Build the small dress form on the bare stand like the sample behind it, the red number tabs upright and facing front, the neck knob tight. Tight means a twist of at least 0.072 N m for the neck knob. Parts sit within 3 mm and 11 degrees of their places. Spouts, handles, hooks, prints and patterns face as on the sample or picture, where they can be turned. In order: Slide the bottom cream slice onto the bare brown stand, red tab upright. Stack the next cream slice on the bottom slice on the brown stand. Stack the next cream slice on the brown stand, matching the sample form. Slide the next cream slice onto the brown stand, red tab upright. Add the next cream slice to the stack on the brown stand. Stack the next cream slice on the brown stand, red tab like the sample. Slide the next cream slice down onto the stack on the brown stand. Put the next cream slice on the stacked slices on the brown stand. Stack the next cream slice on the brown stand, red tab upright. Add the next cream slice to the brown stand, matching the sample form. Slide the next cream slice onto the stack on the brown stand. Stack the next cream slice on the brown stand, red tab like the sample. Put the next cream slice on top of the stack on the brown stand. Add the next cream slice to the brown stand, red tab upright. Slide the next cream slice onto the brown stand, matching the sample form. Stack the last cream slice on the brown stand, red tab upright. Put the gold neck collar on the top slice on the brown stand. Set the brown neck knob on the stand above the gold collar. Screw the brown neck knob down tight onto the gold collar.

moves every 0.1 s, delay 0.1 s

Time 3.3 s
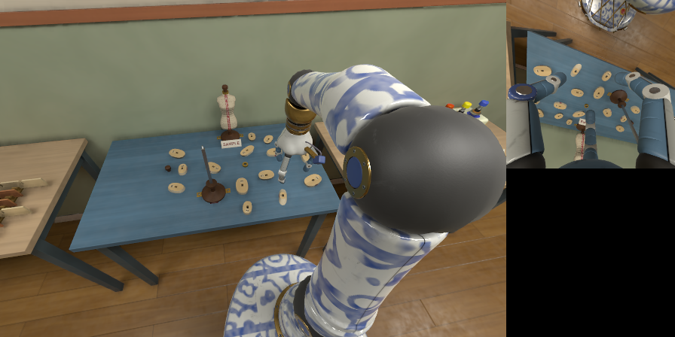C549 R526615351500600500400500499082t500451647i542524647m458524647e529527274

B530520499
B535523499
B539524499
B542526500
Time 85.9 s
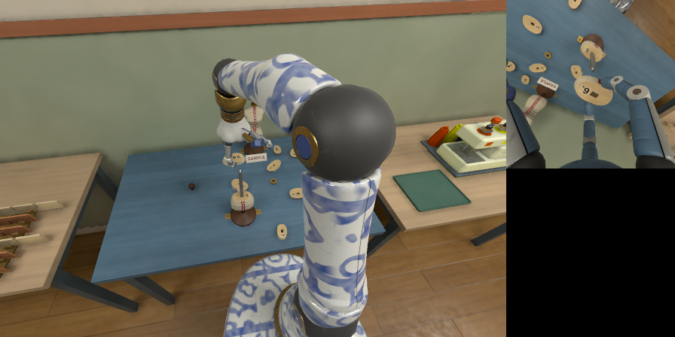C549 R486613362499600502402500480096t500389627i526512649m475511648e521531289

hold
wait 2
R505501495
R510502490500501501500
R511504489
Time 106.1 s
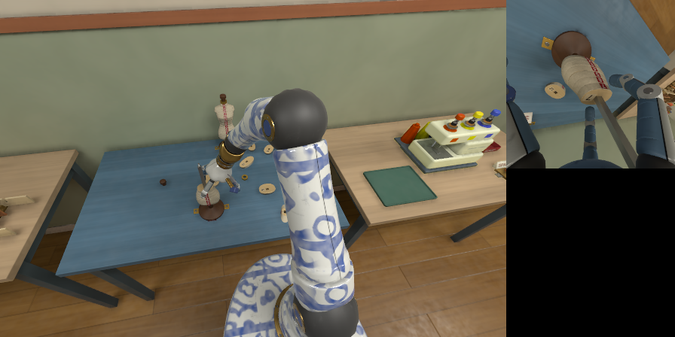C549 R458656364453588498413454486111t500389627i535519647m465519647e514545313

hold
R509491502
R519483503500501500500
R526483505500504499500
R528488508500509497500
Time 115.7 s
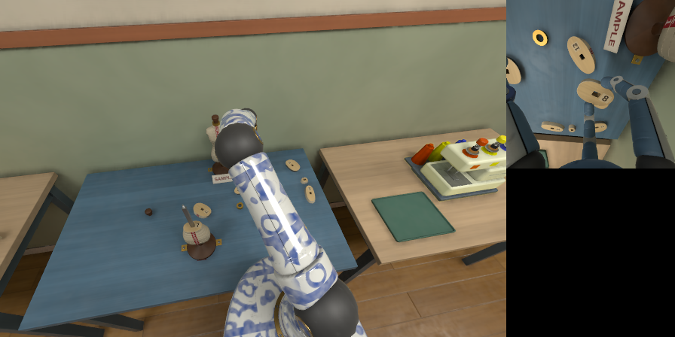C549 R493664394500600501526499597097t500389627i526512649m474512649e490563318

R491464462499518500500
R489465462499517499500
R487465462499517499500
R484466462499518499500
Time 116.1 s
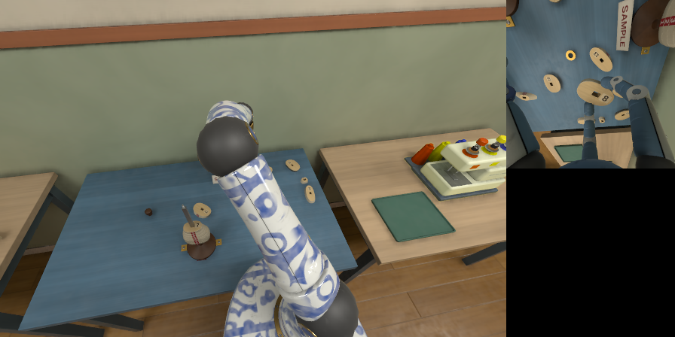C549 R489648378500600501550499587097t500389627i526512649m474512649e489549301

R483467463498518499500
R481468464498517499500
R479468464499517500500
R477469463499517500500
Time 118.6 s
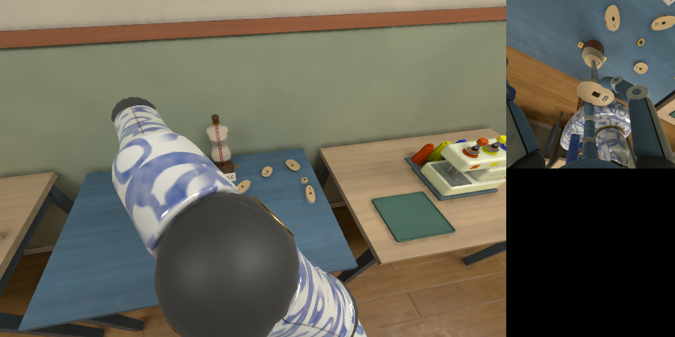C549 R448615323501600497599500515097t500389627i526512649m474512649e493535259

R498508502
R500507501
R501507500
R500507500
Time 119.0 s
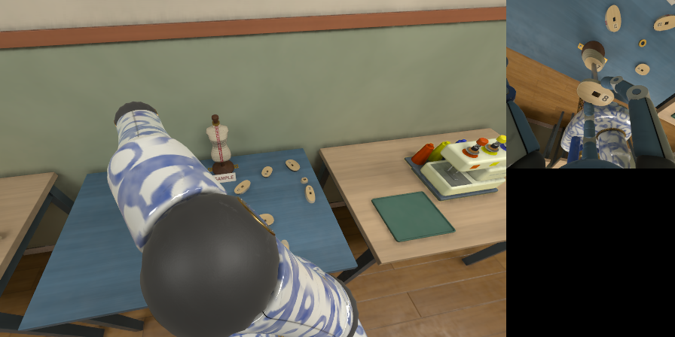C549 R448618324501600497599500515097t500389627i526512649m474512649e491536260

R500506500
hold
R500501500
hold
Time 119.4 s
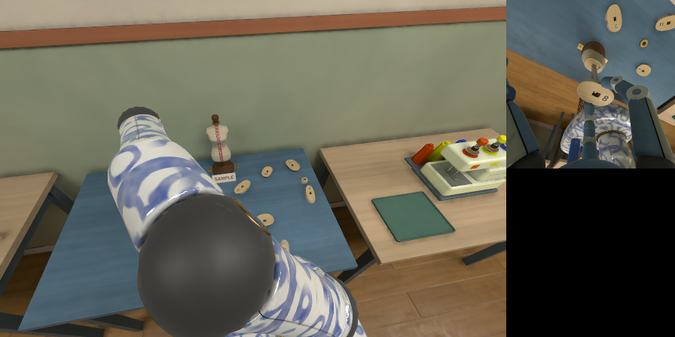C549 R448620324501600497599500515097t500389627i526512649m474512649e491537260

hold
R500506500
R500512500501500499500
R500514500501500496500
R499514499501501492500
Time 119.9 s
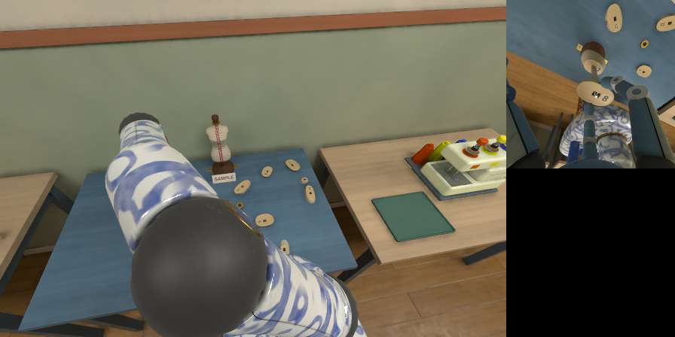C549 R448624324503600498599497515097t500389627i526512649m474512649e488538259

R498516500503501487500
R497519500504500483500
R497520499503500482500
R498520499503500483500e466532495
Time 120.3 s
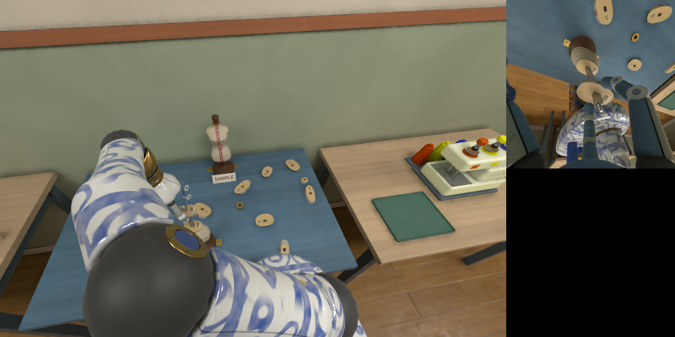C549 R447632324526596502595474514097t500389627i526511649m474512649e475549257

R498521500503500483500
R498524500503500484500
R499532500502500491500
R500538500
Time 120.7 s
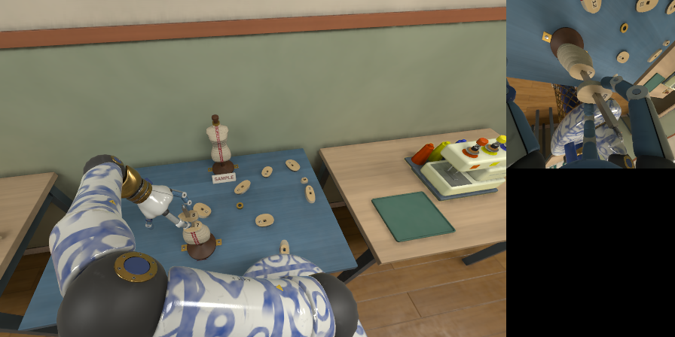C549 R447643324546589506588454512097t500389627i526512649m474512649e463562256

R501532500
R500520500
R500510500
hold
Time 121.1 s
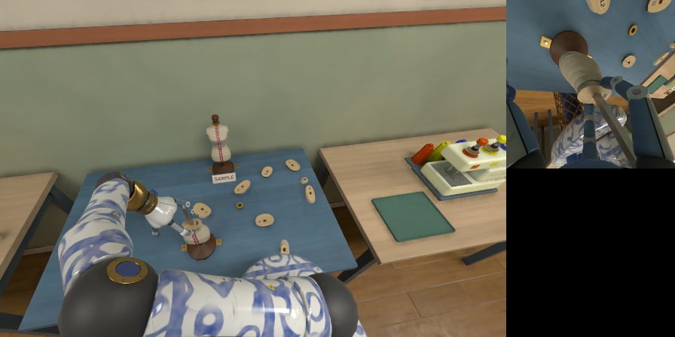C549 R447653324546589506588454512097t500389627i525512648m474512649e460566257

hold
Ri510506500m491505500
Rm489506500
Ri510506500m489506500
Ri509506499m491505499
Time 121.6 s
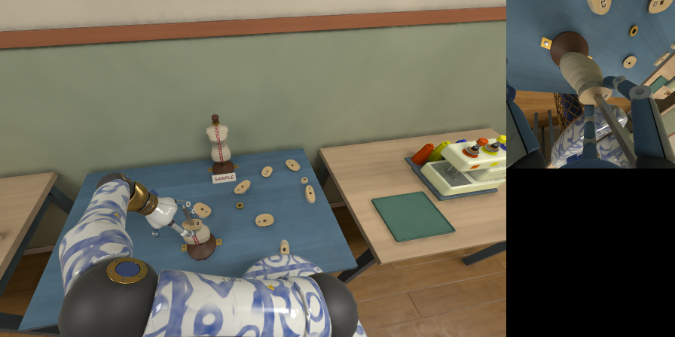C549 R447653324546589506588454512107t500389627i532516649m467516649e460566257

Ri503503499m498503499
Rm501502498
Ri499501499
hold
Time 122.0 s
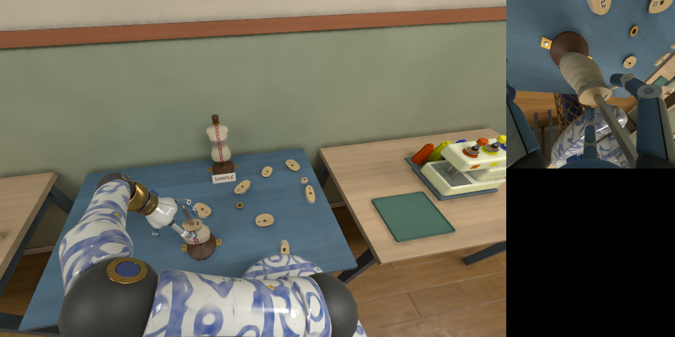C549 R447653324546589506588454512114t500389627i536520647m464520647e460566257

hold
R491491498
R480482498500499500500
R468480503500497501500
R463483512499494502500
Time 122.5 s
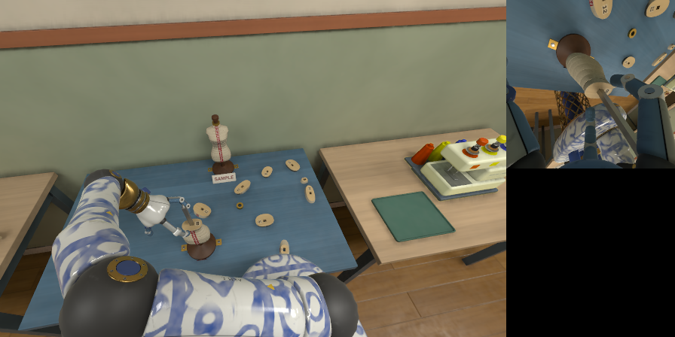C549 R439647324545589507588454514114t500389627i536521647m464520647e459567259

R474489529499491504500
R491496544499489506500
R508502549498489506500
R519507548498489506500e505496524
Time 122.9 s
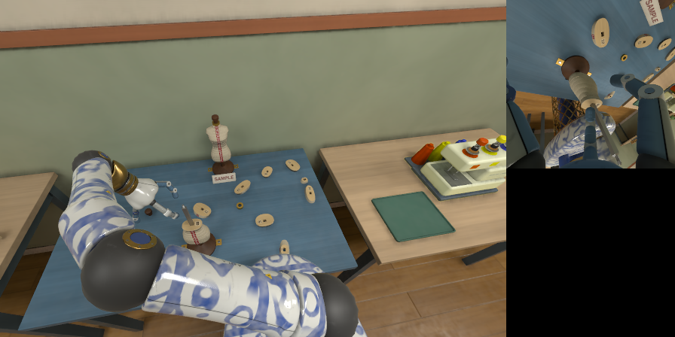C549 R433645340538592511587460528114t500389627i536521647m464520647e459569271

R527509545498489506500
R532510543499489505500
R534510540499489505500
R536510538498488505500
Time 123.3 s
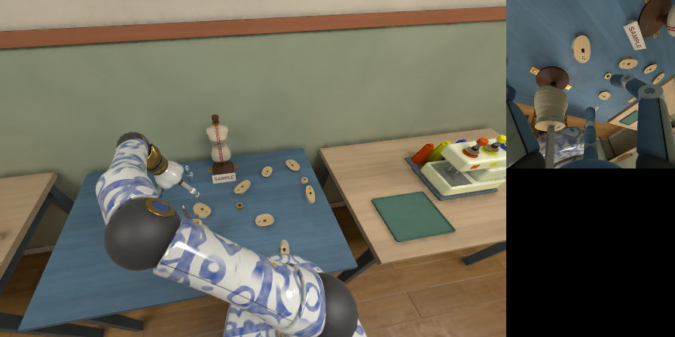C549 R446649359529595514584468544114t500389627i536521647m464520647e463565281

R537511536498488505500
R539511535498489505500
R540511533497489505500
R541512532497489505500
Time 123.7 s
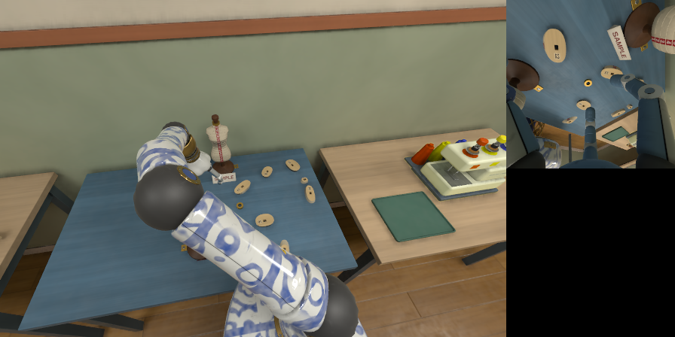C549 R463654375519597514577476559114t500389627i536521647m464520647e471561294

R541512531497489504500
R541512531497489504500
R541513530497489504500e523504534
R542513530496489504500e525507534
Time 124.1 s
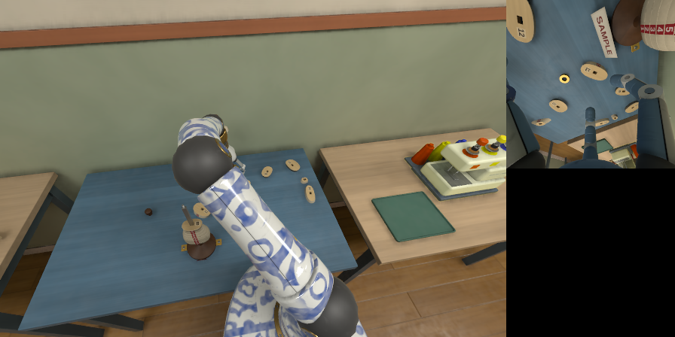C549 R481660388511599511567484572114t500389627i536521647m464520647e481562309

R542514528496489504500e528510535
R543516528496489504500e530512535
R542518527496489504500e530517534
R541521527496489503500e531521532
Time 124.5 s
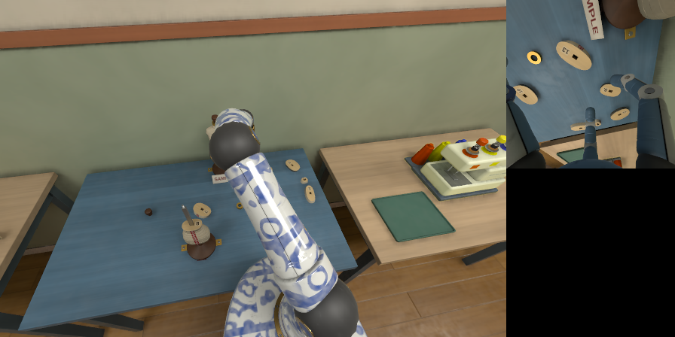C549 R499667400504600506555493583114t500389627i536521647m464520647e493568324

R539526524496489503500e531526531
R535530521497490503500
R523529514498493502500
R512525507499497501500
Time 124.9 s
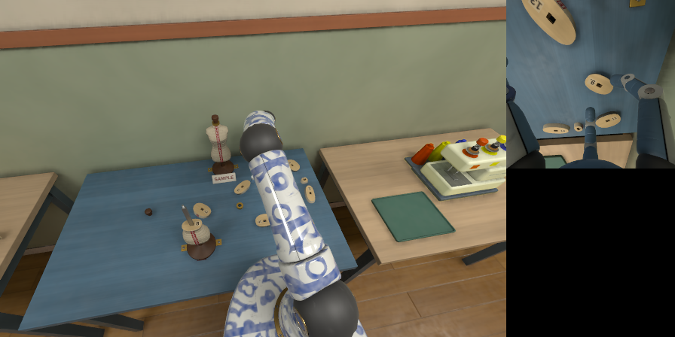C549 R513680409500600500542500591114t500389627i536521647m464520647e505580336

R504514502
R501504500
hold
hold
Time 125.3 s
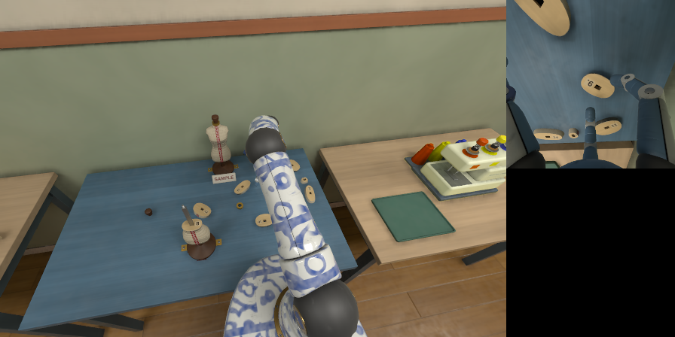C549 R514683409500600500542500591114t500389627i536521647m464520647e506582338

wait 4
R500499500
hold
hold
hold
R501510500
R501520500500501500500
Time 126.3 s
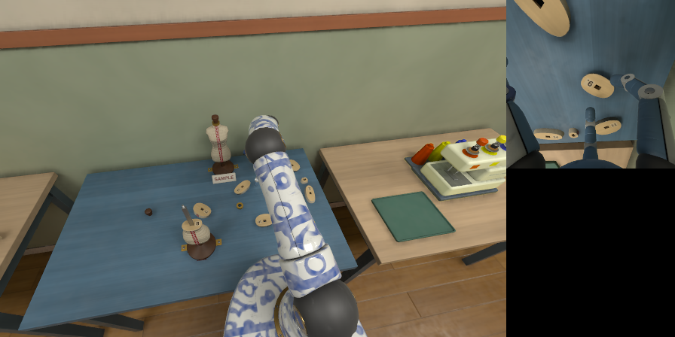C549 R514683410500600500542500591114t500389627i536521647m464520647e506583338

R500520500
R500514500
R500507499
R500502500
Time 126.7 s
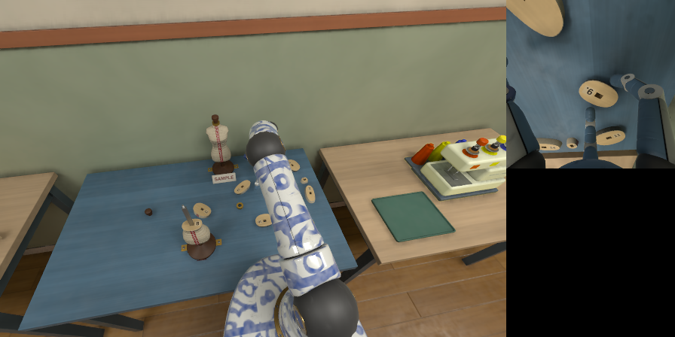C549 R514691410500600500543500590114t500389627i536521647m464520647e506587340

hold
hold
Ri492495500m508496500
Ri494496502m507497502
Ri491495501m509495501
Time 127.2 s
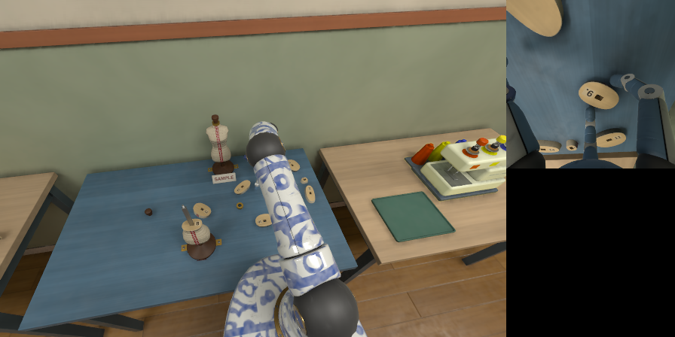C549 R514691410500600500543500590109t500389627i533519647m467519647e506587340

Ri490495500m510494500
Ri488494498m512493498
Ri487494497m513494497
Ri488496497
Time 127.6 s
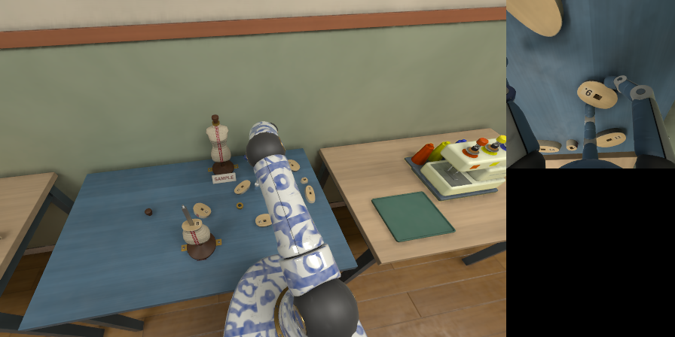C549 R514691410500600500543500590101t500389627i529514649m472513649e506587340

Rm512498497
Ri488499498m512499498
hold
hold
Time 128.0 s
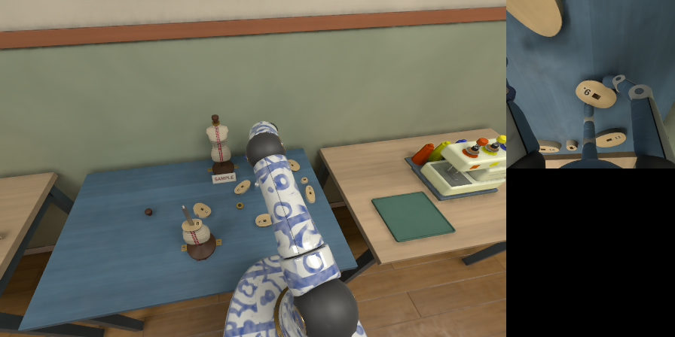C549 R514691410500600500543500590100t500389627i529513649m472513649e506587340

R496490495500498500500
R492479490500494500500
R488474485500489500500
R485473482500484500500
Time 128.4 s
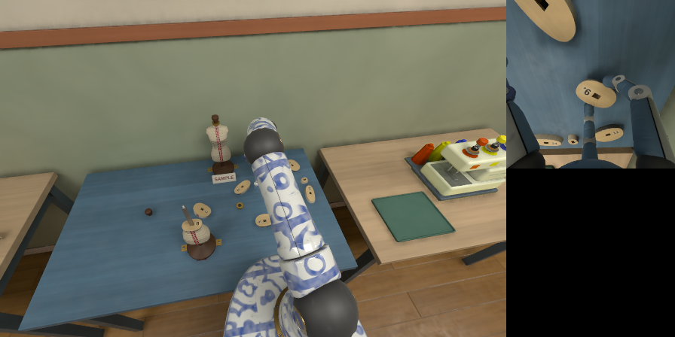C549 R511684406500600501534499594100t500389627i529513649m472513649e504579336

R483474481500482500500
R483475480499481500500
R482475479499481500500
R482475479499481500500
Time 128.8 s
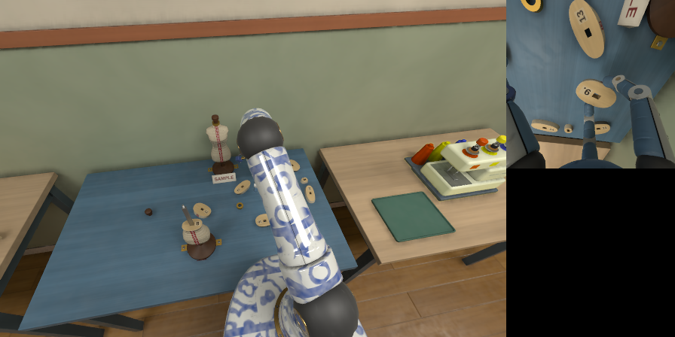C549 R504673397500600501507499600100t500389627i528513649m472513649e502566328

R481475478499482499500
R482476479500482499500
R482476479500482500500e496479479
R482477478499482500500
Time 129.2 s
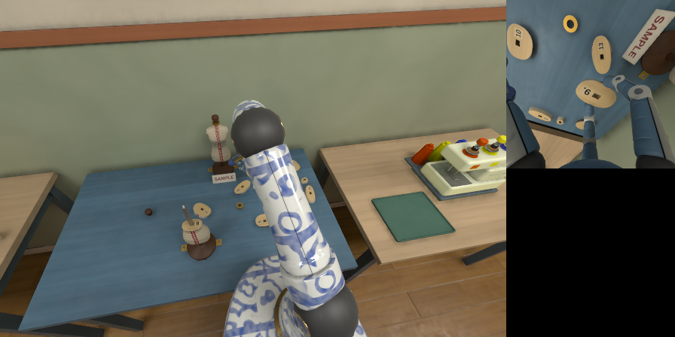C549 R496662388500600501479499598100t500389627i528513649m472513649e500556318

R481477478499481500500
R481477478499481500500
R482477478499482500500
R482477478500482500500
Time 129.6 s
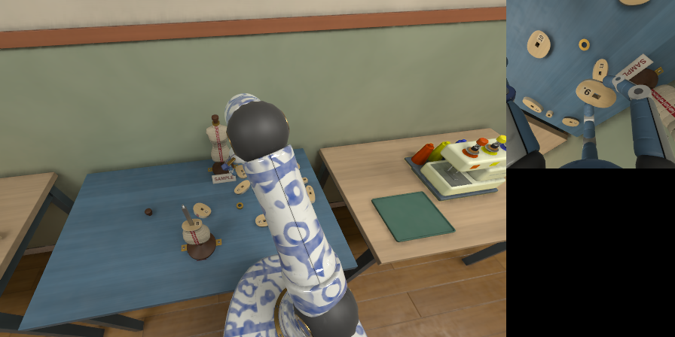C549 R487652378500600501452499588100t500389627i528513649m472513649e501547309

R482477478500482500500
R482477478499482500500
R482477478499481499500
R481477477500481499500
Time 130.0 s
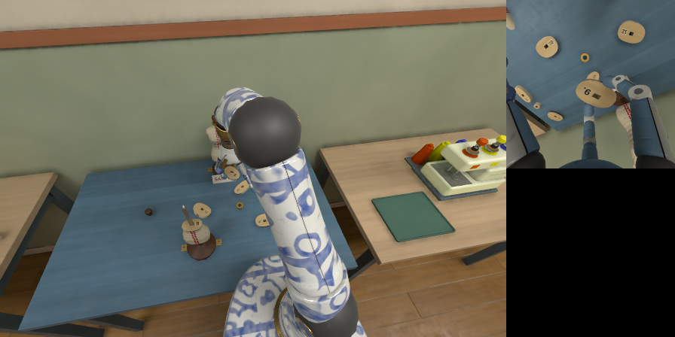C549 R479642368500600501429500571100t500389627i529513649m472513649e503541300

R481477477500482500500
R482478477499482500500
R482478478499481500500
R481477477500481500500
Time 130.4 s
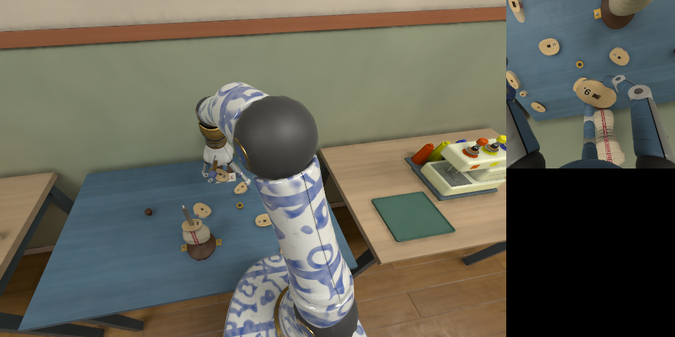C549 R471632358500600501412500548100t500389627i529513649m472513649e506536292

R482477477500482500500
R482478476499482500500
R482479477499482500500
R482479477500481500500
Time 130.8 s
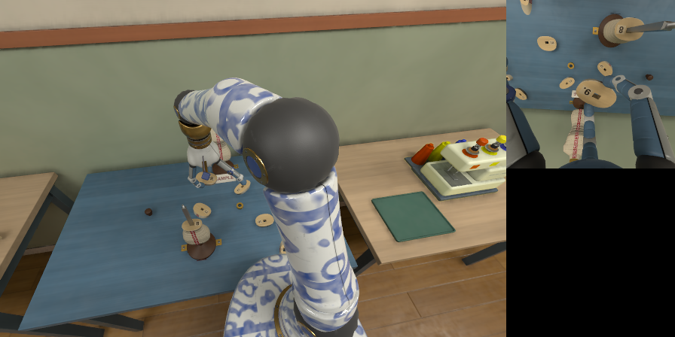C549 R463623348500600501402500522100t500389627i528513649m472513649e509533285

R482479476500481500500
R482480475499482500500
R482483474499482500500
R482487473500483500500
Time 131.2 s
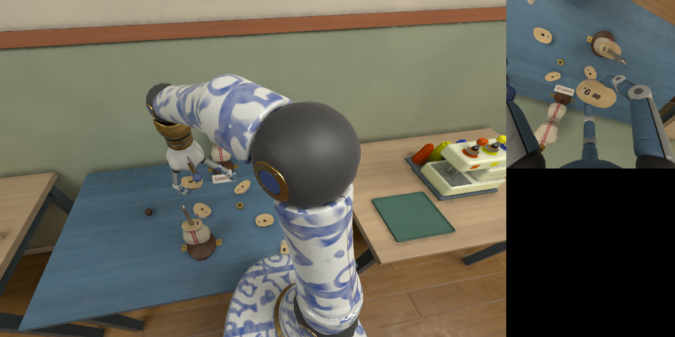C549 R455614337500600501400500493100t500389627i528513649m472513649e511531280

R483494475500488500500
R486500480500494501500
R491501489
hold
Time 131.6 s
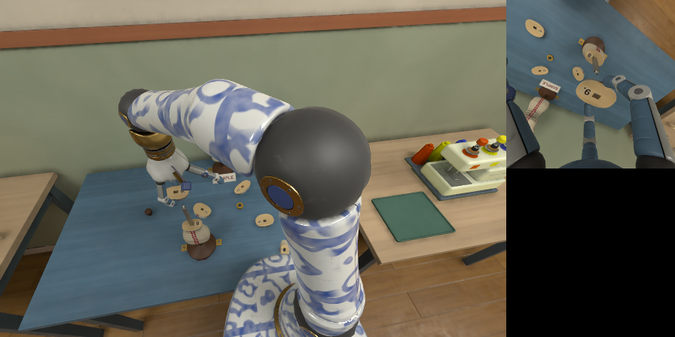C549 R449613328499600502402499481100t500389627i528513649m472513649e511530278

R500500500499500500500
hold
hold
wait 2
R505501496
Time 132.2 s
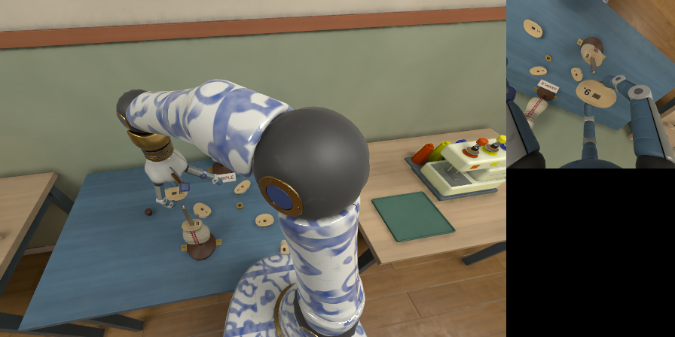C549 R449613328499600501402499481100t500389627i528513649m472513649e511530278

R510503491500499501500
R511504491
R508505493
R505507496
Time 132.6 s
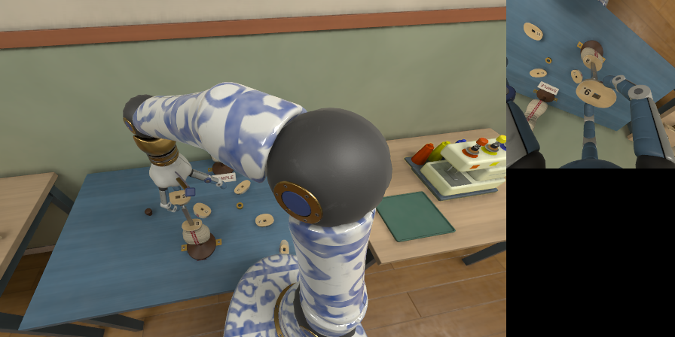C549 R453614325498600501402498481100t500389627i528513649m472513649e515529275

R503508498
R501509500
R500509500
R500507500
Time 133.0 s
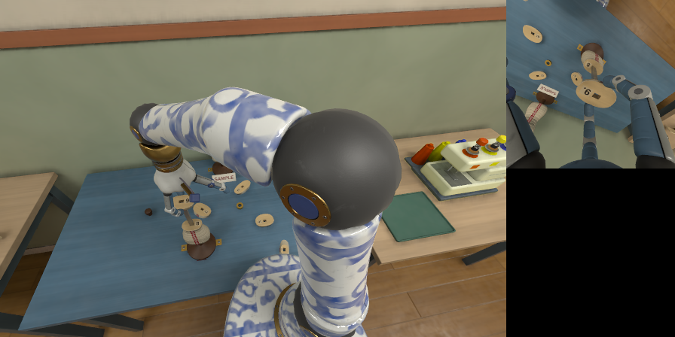C549 R454618324498600501402499481100t500389627i528513649m472513649e514529276

R500505500
R500503500
hold
hold
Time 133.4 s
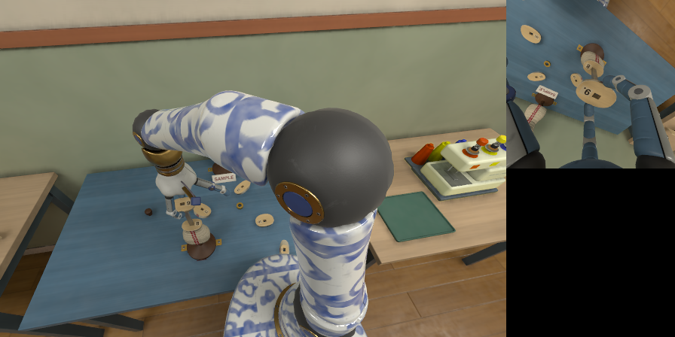C549 R454620324498600501402499481100t500389627i528513649m472513649e514529276

R500506500
R500512500500499501500
R501513500500499504500
R501513500499500507500
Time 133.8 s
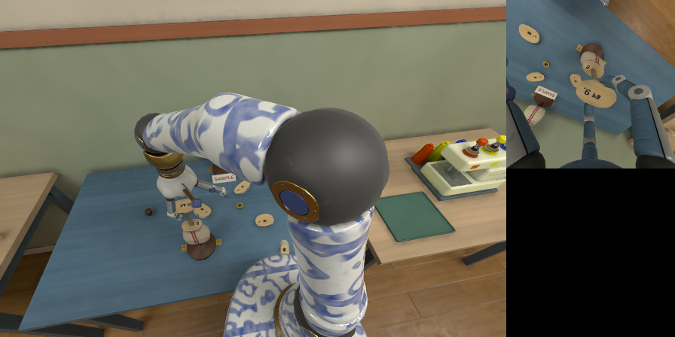C549 R454624324497600501402497480100t500389627i528513649m472513649e514529276

R502515500497500512500
R502518500496500515500
R503519500497500516500
R502520500497500516500
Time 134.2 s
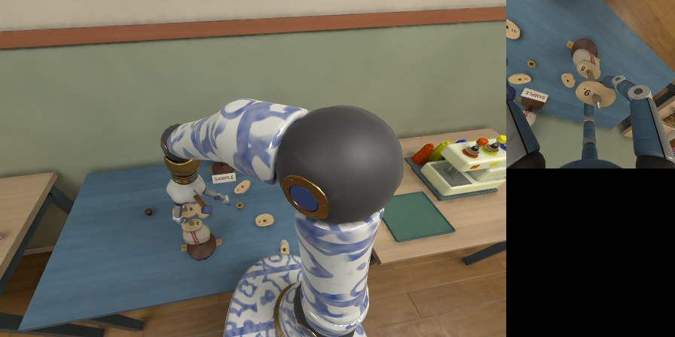C549 R454631324479598496404478480100t500389627i528513649m471512649e517529277

R502520501496500516500
R502521501496500516500
R502527501498500510500
R501532501e486507518
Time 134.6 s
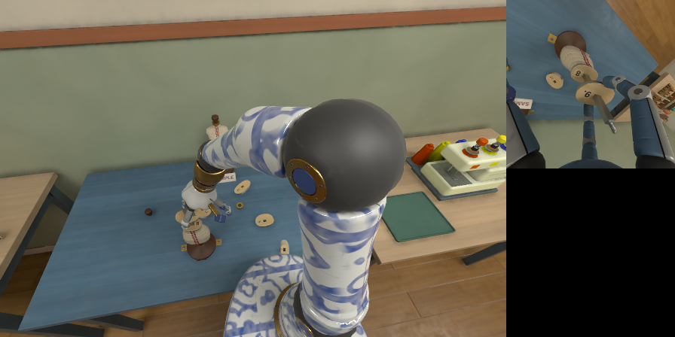C549 R454640325457590492412456482100t500389627i528513649m471512649e517530282

R500527500500500501500
R500518499
R500508500
hold
